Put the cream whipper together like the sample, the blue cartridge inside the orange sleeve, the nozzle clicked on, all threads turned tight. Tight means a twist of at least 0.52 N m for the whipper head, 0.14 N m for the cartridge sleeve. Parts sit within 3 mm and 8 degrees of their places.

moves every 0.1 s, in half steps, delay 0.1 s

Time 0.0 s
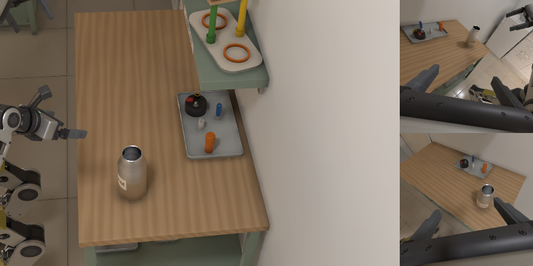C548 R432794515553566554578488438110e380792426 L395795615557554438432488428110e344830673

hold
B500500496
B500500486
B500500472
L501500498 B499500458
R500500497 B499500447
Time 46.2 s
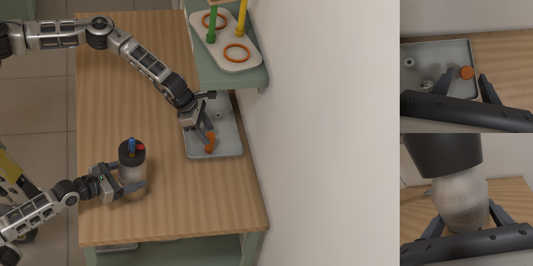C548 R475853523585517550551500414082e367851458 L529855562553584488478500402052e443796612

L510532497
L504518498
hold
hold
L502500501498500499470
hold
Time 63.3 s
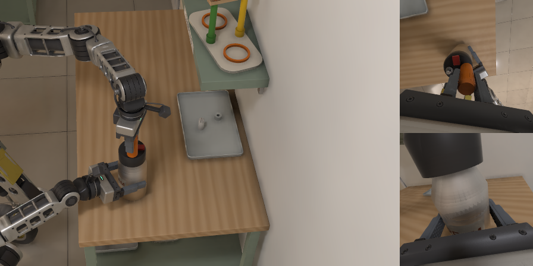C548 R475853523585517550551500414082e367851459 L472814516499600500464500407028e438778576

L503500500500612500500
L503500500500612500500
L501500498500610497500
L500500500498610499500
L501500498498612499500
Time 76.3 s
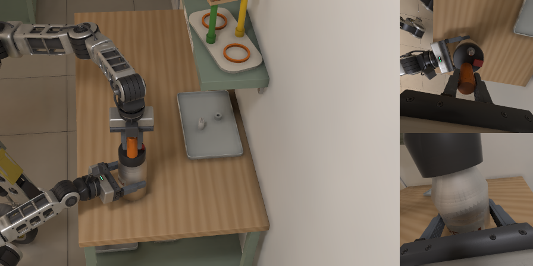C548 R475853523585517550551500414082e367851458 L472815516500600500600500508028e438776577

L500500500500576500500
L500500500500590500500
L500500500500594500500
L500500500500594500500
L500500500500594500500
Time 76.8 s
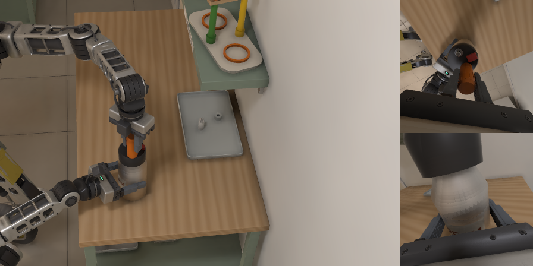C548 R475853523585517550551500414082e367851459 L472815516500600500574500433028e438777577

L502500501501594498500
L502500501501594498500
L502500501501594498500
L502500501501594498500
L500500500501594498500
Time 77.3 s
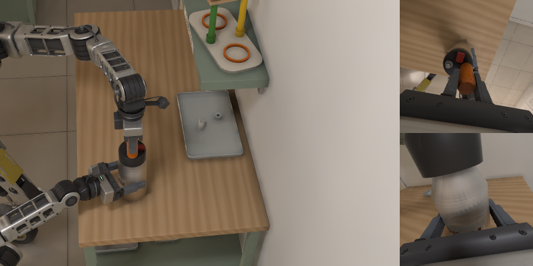C548 R475853523585517550551500414082e367851459 L472815516499600500505500400028e438778577

L500500500501592498500
L502500501501586498500
L502500501501576498500
L502500501501560498500
L501500498501548498500
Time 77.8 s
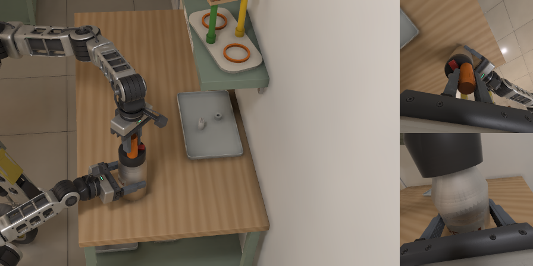C548 R475853523585517550551500414082e367852459 L472815516499600500434499425028e438778577

L501500498501536498500
L500500500500526497500
L500500500498516499500
L502500501500508500500
hold
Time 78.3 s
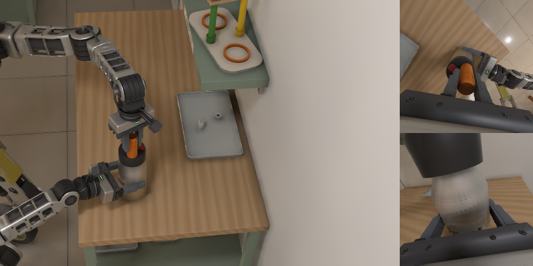C548 R475853523585517549550500413082e367852460 L472815516500600499419500442028e439778577

hold
L500500500501504498510
L500500500501504498509
hold
hold
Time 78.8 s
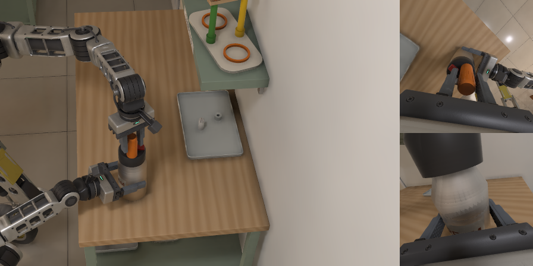C548 R475853523585516550551500414082e367852459 L472815516500600500418500443037e438778577

hold
hold
L500478500500500500505
L501452498
L501426498
L504418505500498500500
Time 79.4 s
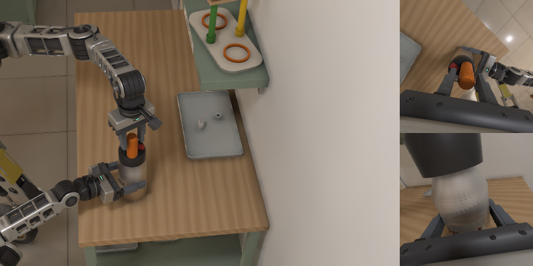C548 R475853523585517550551499414082e367851459 L472810516501600500418501443042e437776575

L505446533498492496500
L506486563494484491500e522482597
L507520586493480490500e528496633
L502538593493478490500e522516637
L505548592491478489500
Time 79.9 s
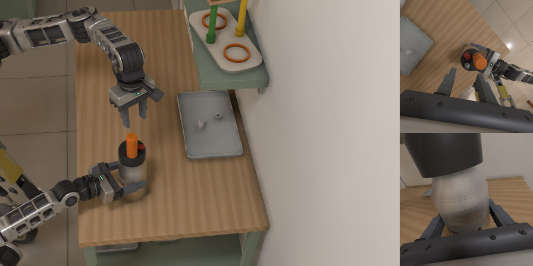C548 R475853523585517550551499414082e367851458 L474800527506600497424503436042e438769589

L510552589492478487500
L512558583492478487500
L514566579494480488500
L518570574494480488500
L521574570492478487500
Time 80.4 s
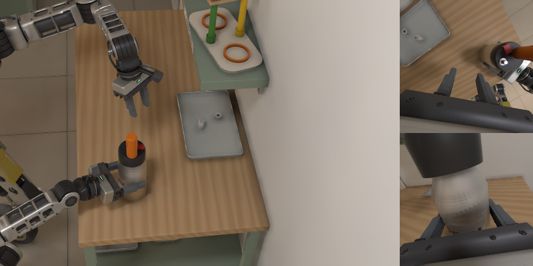C548 R475853523585517550551500414082e367851459 L476815551519598492439506421042e438778620

L523576568492478487500
L524578566494478488500
L529576563492478487500
L536572563492478487500
L553564560491476486500
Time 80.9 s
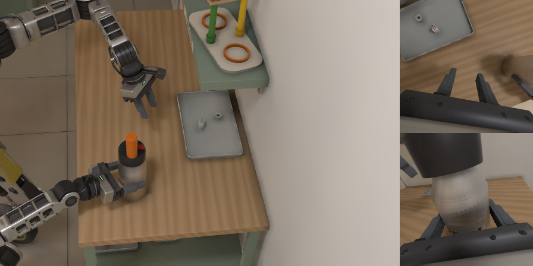C548 R475853523585517550551500414082e367851459 L484838571534593491460506409042e430791641

L569556555491474486500
L585544543492474484500
L594530533493476485500
L594518523492478487500
L589508517494482488500
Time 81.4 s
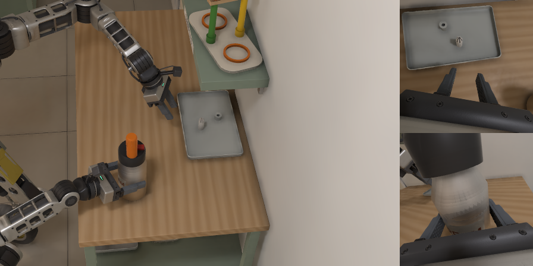C548 R475853523585517550551499414082e367851459 L502850583547588493480503402042e430796641

L569504510495486489500
L548502505496490492500
L526500501
L510498500
hold
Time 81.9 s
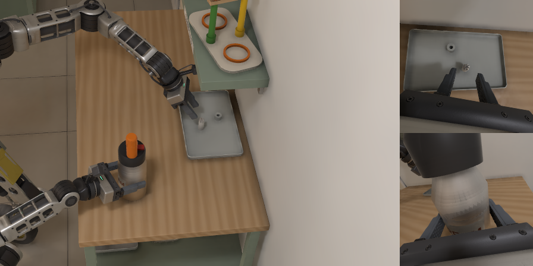C548 R475853523585517550551500414082e367851459 L518852586554584495492499400042e434799635

hold
hold
hold
L511520498
L521542498
L524554498502498501500
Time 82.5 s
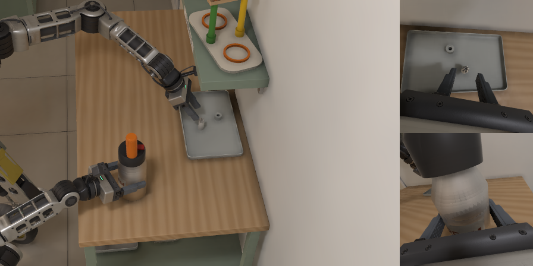C548 R475853523585517550551499414082e367851459 L521856585554584495492499400042e435800633

L523550499
L518544498501500498500
L512536501
L506520499
hold
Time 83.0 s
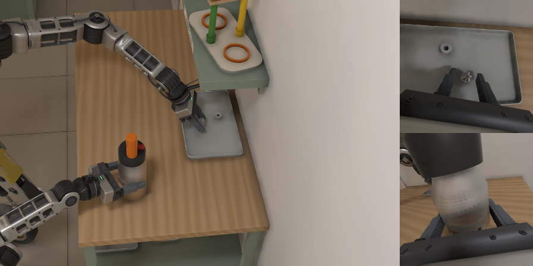C548 R475853523585517550551500414082e367851458 L525866585554584496492500400042e437805628

L500500500
hold
L499500502500500500460
L499500502500500500460
L500500500500500500473
hold
